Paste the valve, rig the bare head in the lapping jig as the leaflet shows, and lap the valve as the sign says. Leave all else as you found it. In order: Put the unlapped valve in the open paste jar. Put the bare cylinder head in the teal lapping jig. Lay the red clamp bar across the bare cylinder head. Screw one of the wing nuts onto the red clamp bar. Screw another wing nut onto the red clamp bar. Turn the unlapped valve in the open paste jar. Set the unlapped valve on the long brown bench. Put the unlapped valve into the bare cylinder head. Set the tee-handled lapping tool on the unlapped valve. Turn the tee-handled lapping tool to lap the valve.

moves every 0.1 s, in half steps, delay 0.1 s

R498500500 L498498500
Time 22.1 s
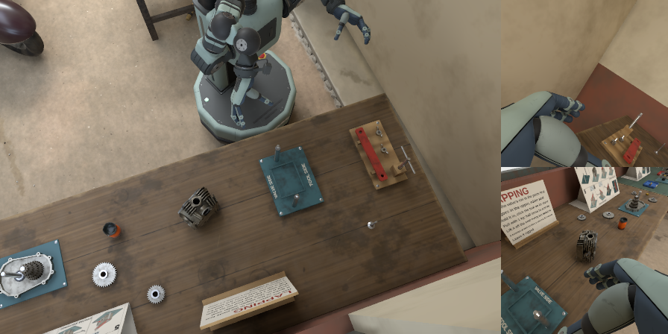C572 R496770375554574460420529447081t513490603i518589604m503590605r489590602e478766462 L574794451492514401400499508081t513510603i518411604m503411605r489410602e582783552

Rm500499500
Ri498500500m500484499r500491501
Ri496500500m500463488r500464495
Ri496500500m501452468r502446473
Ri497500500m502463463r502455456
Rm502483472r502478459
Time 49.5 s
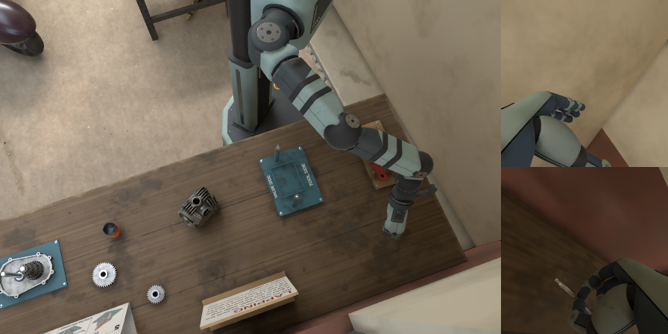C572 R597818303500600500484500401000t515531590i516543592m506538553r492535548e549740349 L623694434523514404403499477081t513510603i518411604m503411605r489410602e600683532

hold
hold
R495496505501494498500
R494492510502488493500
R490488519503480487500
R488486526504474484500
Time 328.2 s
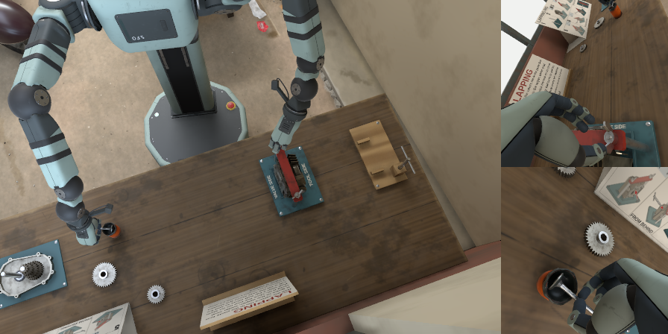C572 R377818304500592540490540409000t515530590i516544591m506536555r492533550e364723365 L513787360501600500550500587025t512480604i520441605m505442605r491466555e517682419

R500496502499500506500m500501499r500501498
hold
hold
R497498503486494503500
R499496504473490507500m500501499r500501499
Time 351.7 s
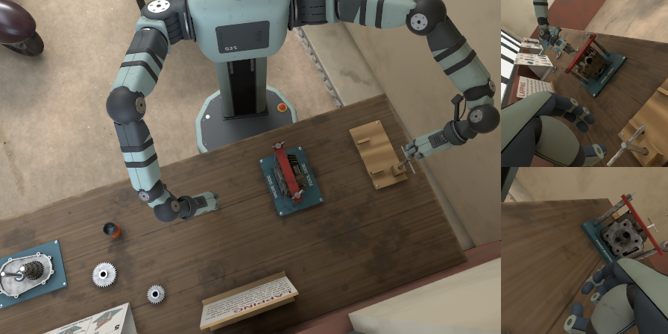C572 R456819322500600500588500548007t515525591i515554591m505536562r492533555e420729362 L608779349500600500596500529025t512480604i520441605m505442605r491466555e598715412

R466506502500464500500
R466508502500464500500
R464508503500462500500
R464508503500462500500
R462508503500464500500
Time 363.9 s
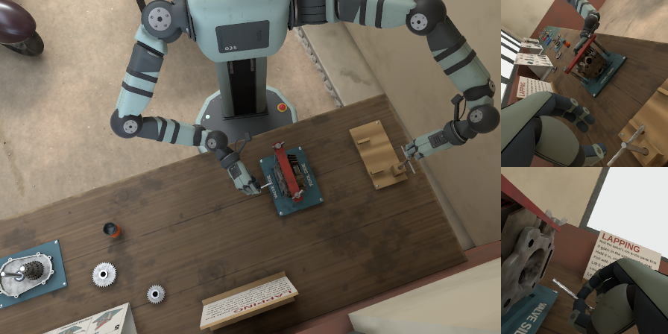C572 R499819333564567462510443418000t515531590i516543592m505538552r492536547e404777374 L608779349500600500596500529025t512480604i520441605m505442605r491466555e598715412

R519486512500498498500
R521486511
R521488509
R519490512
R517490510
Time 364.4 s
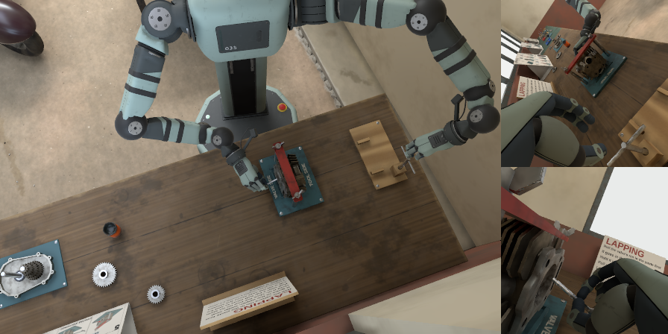C572 R505816335565566462511443418000t516531591i517543592m505538552r492537547e408778372 L608779349500600500596500529025t512480604i520441605m505442605r491466555e598715412

R512494507
hold
R499498502
hold
hold
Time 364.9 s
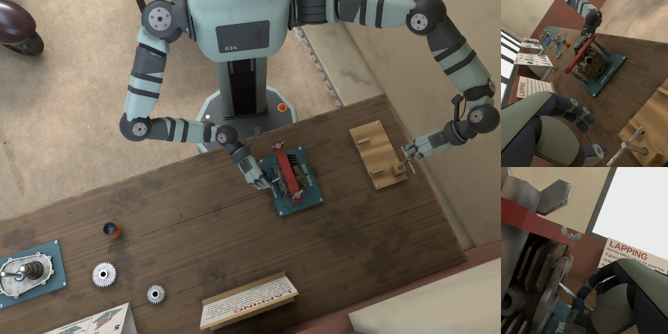C572 R508815336565566462511443418000t516531591i517543592m505538552r492537547e410778372 L608779349500600500596500529025t512480604i520441605m505442605r491466555e598715412

hold
hold
hold
R496498501
hold
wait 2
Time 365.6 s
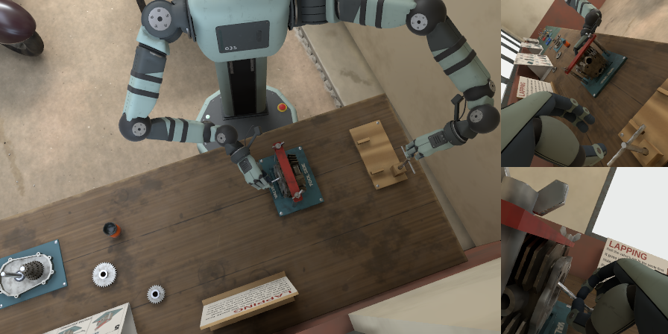C572 R507815336565566462511443418000t516530591i517543592m505538552r492537547e410778372 L608779349500600500596500529025t512480604i520441605m505442605r491466555e598715412

R500498502t500505497
R503498503
R507496504
R508496506
R508496506
R505496505
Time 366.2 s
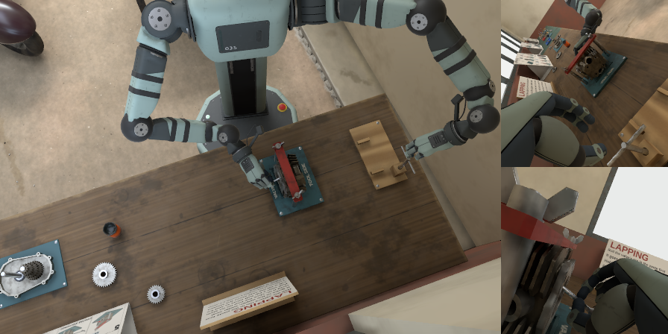C572 R509814337565566462511443418000t516531591i517543592m505538552r492537547e412779371 L608779349500600500596500529025t512480604i520441605m505442605r491466555e598715412

R507496504
R507494504
R508496506
R508496506
R509496504
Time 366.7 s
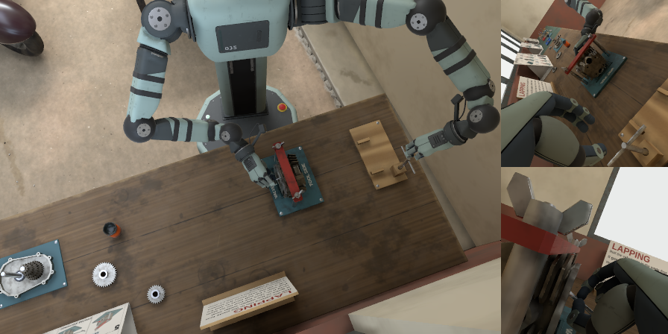C572 R511814337565566462511443419000t515530591i517543592m505538552r492537547e413779371 L608779349500600500596500529025t512480604i520441605m505442605r491466555e598715412

R507496504
R505496503
R503498503
hold
hold
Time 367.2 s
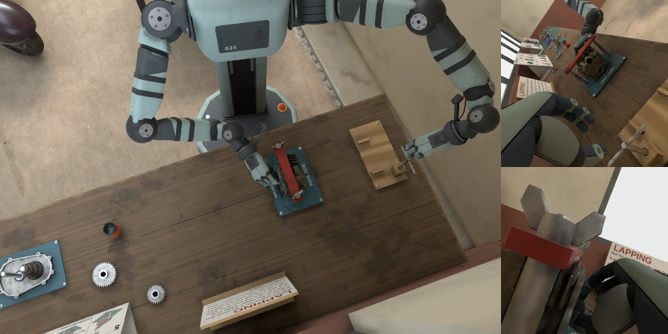C572 R513813338565566462511443418000t515530591i517543592m505538552r492537547e415779370 L608779349500600500596500529025t512480604i520441605m505442605r491466555e598715412

hold
Rt500502499i500498499
Rt500499500i500499500
Ri500501500
Rt500499500
Rt500499500i500502500
Rt500498500i500502500
Rt500494500i500505500
Rt500491501i499510500m500499504r500499504
Rt500490501m500498506
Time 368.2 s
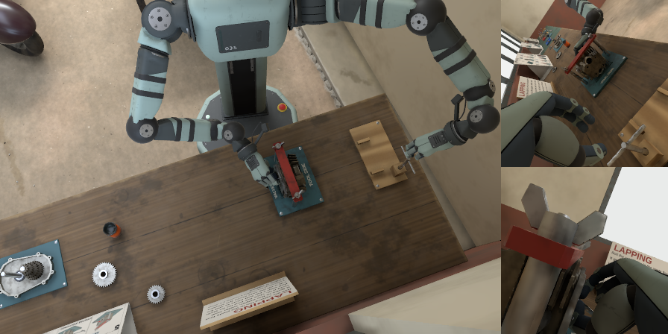C572 R513813338565566462511443418002t515528590i517546592m505538552r492537547e415779370 L608779349500600500596500529025t512480604i520441605m505442605r491466555e598715412

Rt500492500i498505500m500500506r500499504
R497496505m500500505r500499504
R492490508i499500500m500500504r500499504
R484484512t501498500m500499504
R479480514t501500500r500499502
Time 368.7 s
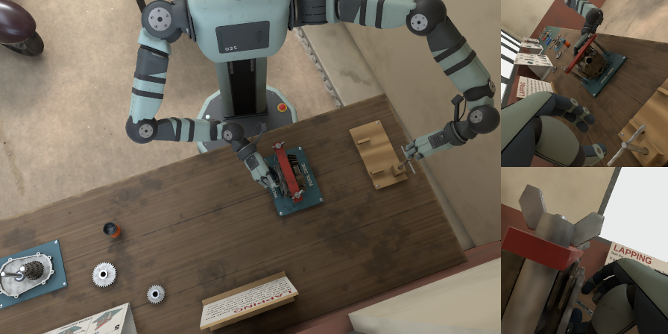C572 R512813338565566462511443418014t514518590i515554592m505537560r492535553e414779370 L608779348500600500596500529025t512480604i520441605m505442605r491466555e598715412

R475480514t500505500e477496506
R473482515t500506500
R467486518t500506499
R462492522t500504500
R462496522
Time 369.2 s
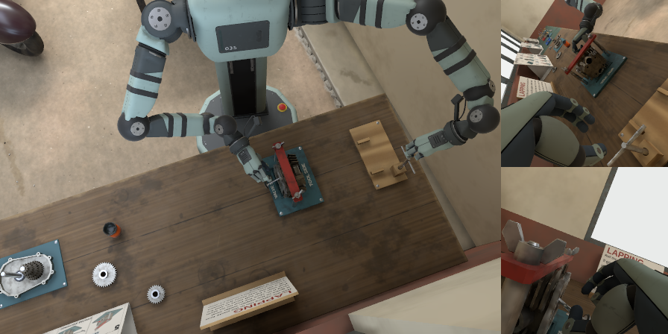C572 R505808342565566462511443418009t515524590i515554592m505536562r492534555e407778373 L608779349500600500596500529025t512480604i520441605m505442605r491466555e598715412

R469498518
R480498511
R491498506
hold
hold
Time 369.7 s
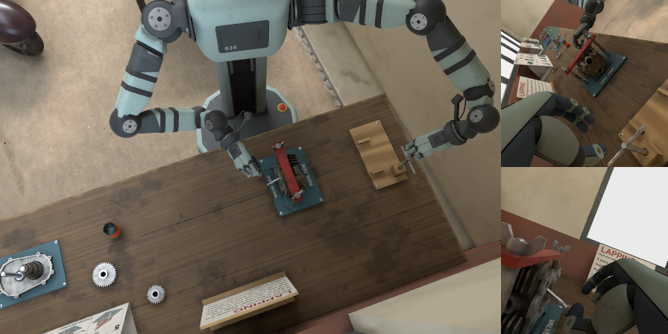C572 R500808345565566462511443418007t515525590i515554592m505536562r492534555e403778374 L608779349500600500596500529025t512480604i520441605m505442605r491466555e598715412

Rt503502501i500503501m500500501
Rt520511502i498517507m499501512r500499506
Rt535526496i500544505m498525538r499507528
Rt537540484i505556494m498569537r496541545
Rt521547474i506548484m499586514r494579528
Rt501542472i507526484m500568490r495579503
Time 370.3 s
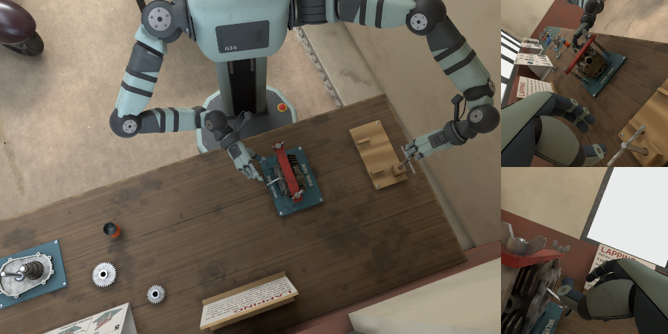C572 R500808345565566462511443418023t553553585i516602595m503575606r490551594e403778374 L608779349500600500596500529025t512480604i520441605m505442605r491466555e598715412

Ri505510491
Rt492511493i502500500m500508494
Rt496496504i496481515m500485509r500496502
Rt494482511i492454525m500444513r502464514
Rt486470511i493436520m501418487r504427499
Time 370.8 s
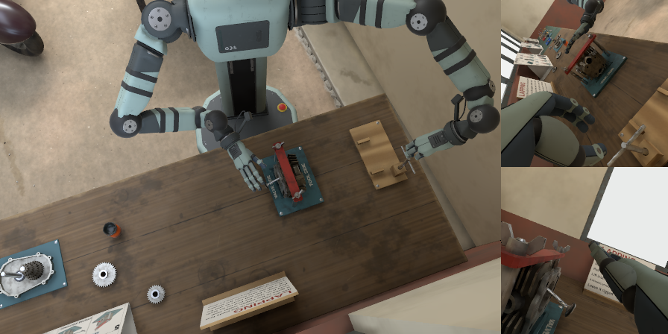C572 R500808345565566462511443418020t550585563i520615587m503621593r486616588e403778374 L608779349500600500596500529025t512480604i520441605m505442605r491466555e598715412

Rt476462503i498441508m502431465r505427469
Rt477468496i500464499m502465462r505452459
Rt483479494
Rt491489497i500496499m500498493
Ri500498499m500500495r500499494
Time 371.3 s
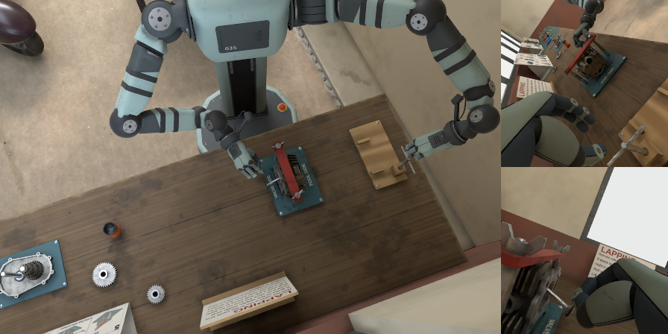C572 R500808345565566462511443418000t524543570i514544606m505537567r492534562e403778374 L608779349500600500596500529025t512480604i520441605m505442605r491466555e598715412

R496500501501500498500t498499499i500497499r500500496
R496502501504500493500t498498499r500501496
R494504499509502487500i500498500
R491504498516502480500t498499499i500499500
R490506494520502472500
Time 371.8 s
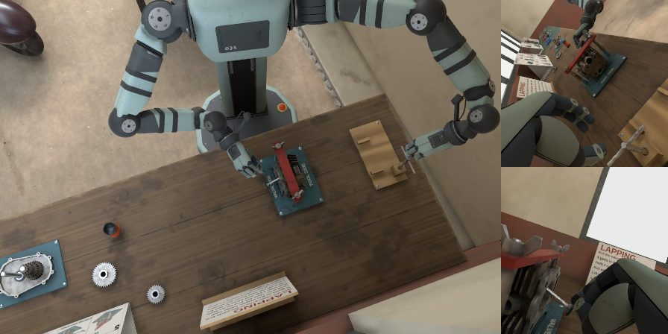C572 R500808345567565464508446416000t519537568i514541605m505537562r492534556e402777375 L608779349500600500596500529025t512480604i520441605m505442605r491466555e598715412

R490508494521502470500
R488510495521502470500
R488508495523502470500
R488508495523502470500
R490508494523502468500e486504512
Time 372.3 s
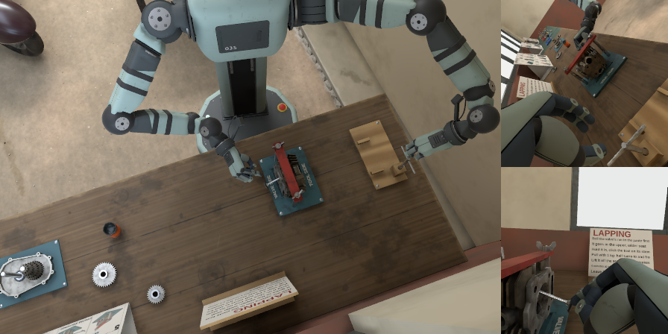C572 R498810343582551474494462408000t517537567i514540605m505537562r492534555e398776376 L608779349500600500596500529025t512480604i520441605m505442605r491466555e598715412

R490510494521502470500e488508511
R490508494521502470500e490506509
R490508494523502470500
R490510494523502470500
R492510494520502472500
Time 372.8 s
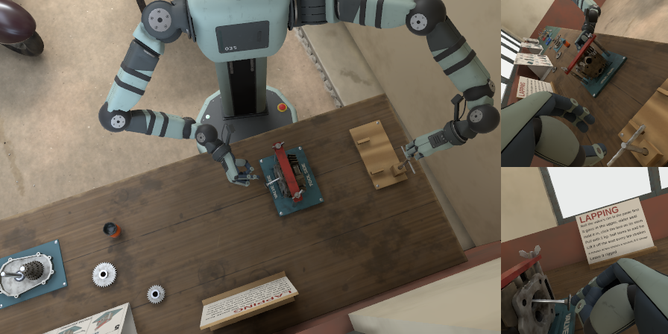C572 R496812341594529482485488402000t517537567i514540605m505537562r492534555e395777379 L608779349500600500596500529025t512480604i520441605m505442605r491466555e598715412

R496510493515502478500
R503510489511500485500
R509508485504500493500
R512506483
R513508485
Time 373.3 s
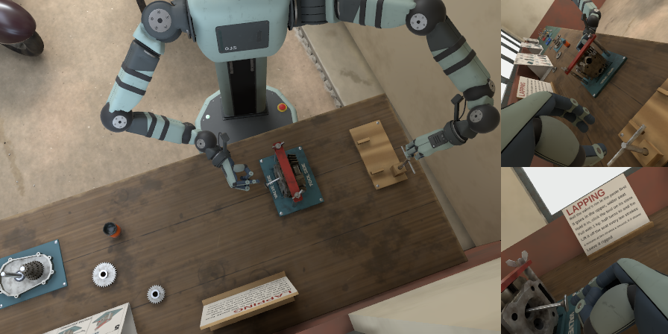C572 R497814338597517484484500401000t517537567i514540605m505537562r492534555e396779379 L608779349500600500596500529025t512480604i520441605m505442605r491466555e598715412

R507506488
hold
hold
hold
R501498504
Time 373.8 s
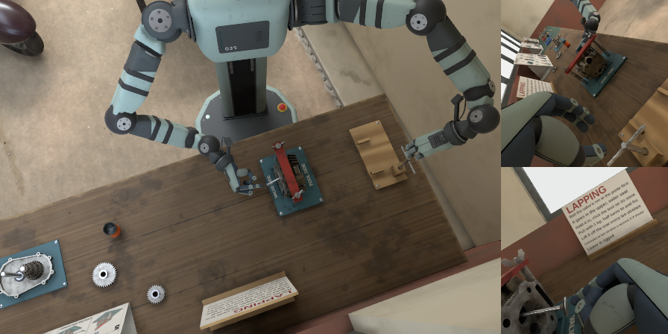C572 R499815336597517484483500401000t517537567i514540605m505537562r492534555e399779378 L608779349500600500596500529025t512480604i520441605m505442605r491466555e598715412

R505496505
R507496504
R509496504
R510494506
R510494506
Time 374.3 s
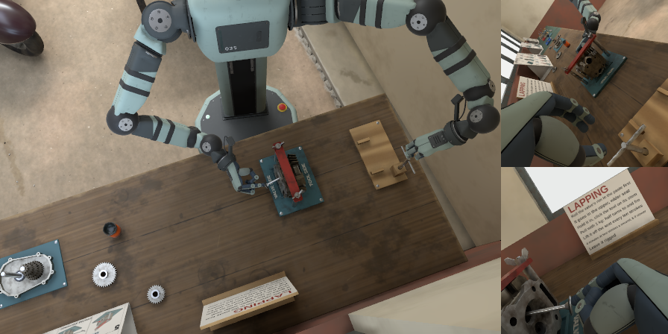C572 R501815336597518484483500401000t517537567i514540605m505537562r492534555e400780377 L608779349500600500596500529025t512480604i520441605m505442605r491466555e598715412

R510494506
R510496506
R507496504
hold
R499498502
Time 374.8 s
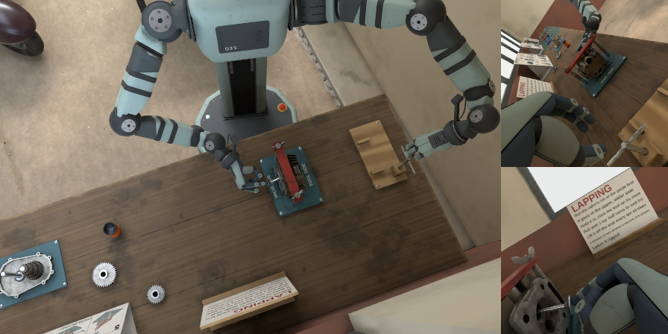C572 R503814337597518484483500401000t517537567i514540605m505537562r492534555e402780376 L608779349500600500596500529025t512480604i520441605m505442605r491466555e598715412

hold
hold
R505496505
R514494507
R519492510
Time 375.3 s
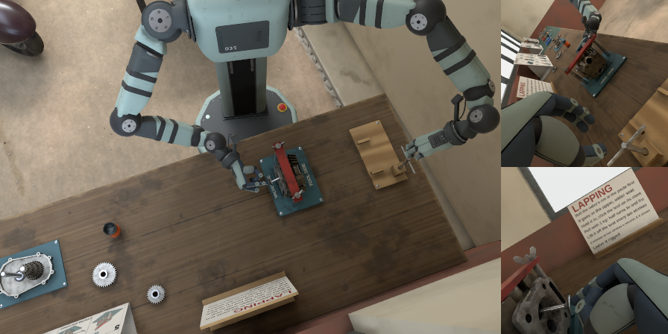C572 R505813338597518484484500401000t517537567i514540605m505537562r492534555e403781376 L608779349500600500596500529025t512480604i520441605m505442605r491466555e598715412

R521492509
R523490511
R523490511
R519492510
R516492508
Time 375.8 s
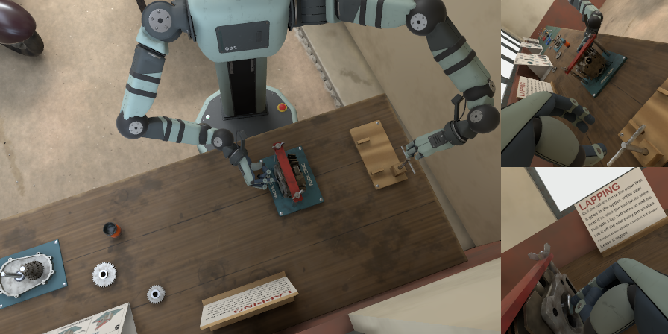C572 R511812340597518484484500401000t517537567i514540605m505537562r492534555e407782375 L608779349500600500596500529025t512480604i520441605m505442605r491466555e598715412

Re507506502
hold
hold
hold
hold
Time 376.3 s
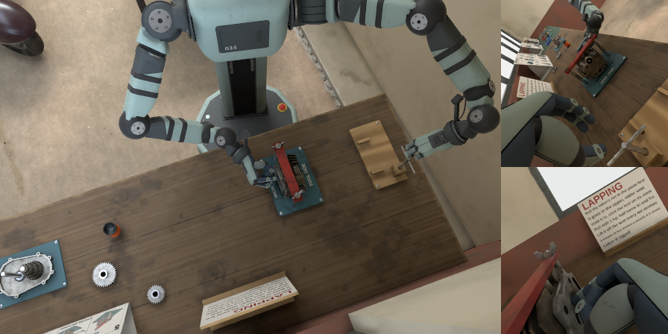C572 R512811340597518484483500401000t517537567i514540605m505537562r492534555e408783375 L608779349500600500596500529025t512480604i520441605m505442605r491466555e598715412

R500498502
R505496505
R510494506
R512494507
R516492508
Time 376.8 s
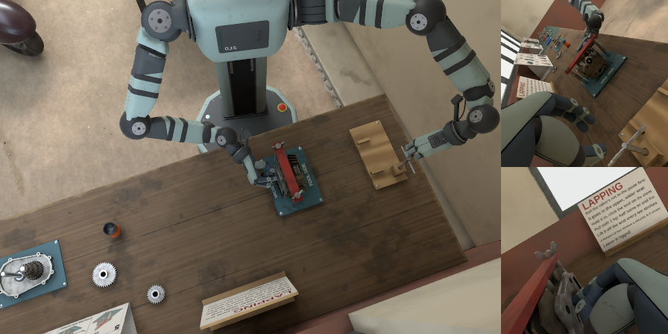C572 R512811340597518483483500401000t517537567i514540605m505537562r492534555e409783375 L608779349500600500596500529025t512480604i520441605m505442605r491466555e598715412

R521492509
R523490509
R525490510
R527490510
R527488510
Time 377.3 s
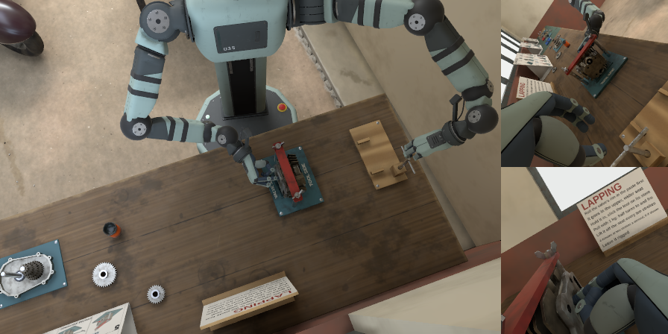C572 R513811341597518482482500402000t517537567i514542605m505537562r492534555e410784375 L607779348500600500596500529025t512480604i520441605m505442605r491466555e598715412

R529488509i501497499
hold
R529490509499496496500i501495498
Ri501495498
Ri501496499
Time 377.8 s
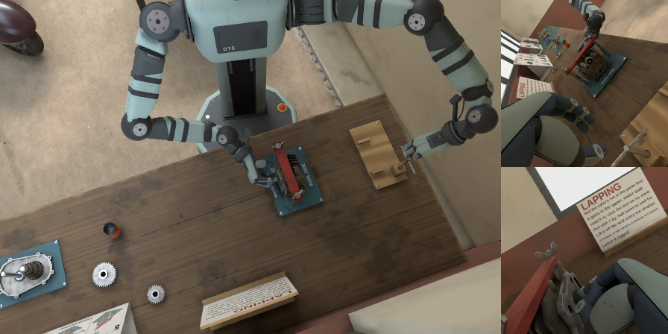C572 R513811340597518482481501402000t517537567i514545606m505537562r492534555e410784375 L607778348500600500596500529025t512480604i520441605m505442605r491466555e598715412

R530488511i501494498
R528490512i501492498
R528488514
Ri502491497 L505506505
R530488513 L506518507
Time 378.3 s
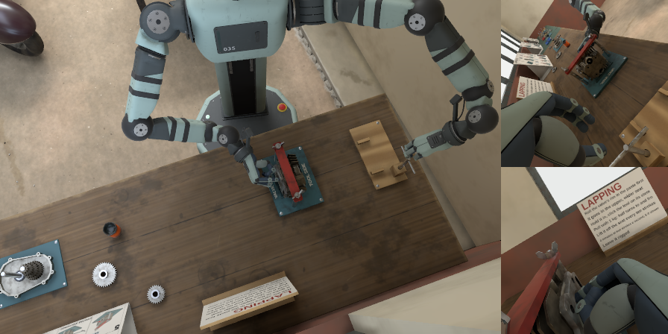C572 R513811340597518482481501402000t517537567i513546606m505537562r492534555e411784375 L607779348500600500596500529025t512480604i520441605m505442605r491466555e598715412

Ri502490497 L510534506500498500500t500498500i500501500
Ri502489497 L510546508500496500500t501494499i500503499m500502499r500500499
R532488513i502488496 L512548507498496500500t500499500i500501500m501500500r501500500
Ri502488496 L510542506498496500500t500501500
Ri502487495 L508528506m500499501r500500501
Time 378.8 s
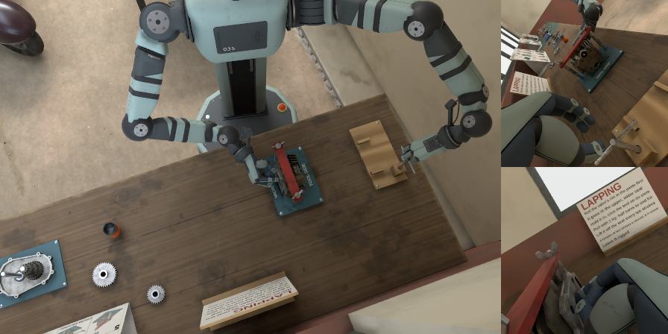C572 R513811340597518481481501402000t517537567i514544606m505537562r492534555e411784375 L608789349500600500595500532022t513477604i520443605m506443605r492466555e599719410

Ri502486495
Ri503486495
R531488517i503486495
Ri502485494
hold
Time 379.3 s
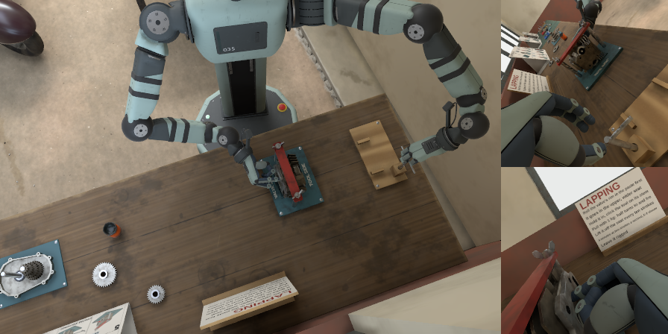C572 R513812339596518481480501402000t517537567i520540605m505537562r492534555e411784375 L608791348501600500595500532024t513479604i520443605m505442605r491466556e599719410

L506500509
R533486525i499489495 L509500510
Ri499489495 L511502512
R532488521i500489495 L513502509
Ri503487495 L510502508
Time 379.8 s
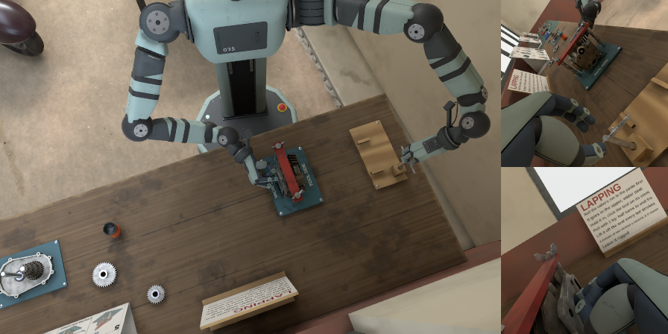C572 R513810340597517481481500402000t517537567i514541605m505537562r492534555e411784375 L609791349501600500595500532024t513479604i520443605m505442605r491466556e599719410

hold
hold
L503508505
L501518504
L499526502499500502500
Ri503486494 L499530502
